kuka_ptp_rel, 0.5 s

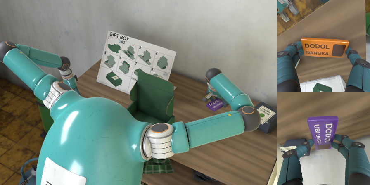R joints 104 75 -76 102 73 -73 -15, 616 -275 889, 42 -8 -91, 32 94 7, 48, tips 0 -34 145, 12 33 147, -12 28 146. L joints 82 113 -87 121 94 -47 -93, 377 437 776, 12 -9 -99, 51 86 -1, 111, tips 0 66 145, 12 -61 146, -12 -62 147. Torso joints 394. Base. Camera -673 -600 2032, 65 39 -65, 52 -86 0

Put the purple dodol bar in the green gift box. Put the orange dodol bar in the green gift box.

R: PTP_REL {A1 4.21, A2 4.70, A3 3.75, A4 21.97, A5 2.84, A6 -10.43, A7 16.57}
R: GRIP(33.2)
L: PTP_REL {A1 -0.04, A2 -0.09, A3 -0.05, A4 -0.05, A5 -0.05, A6 0.04, A7 0.03}
L: GRIP(95.7)
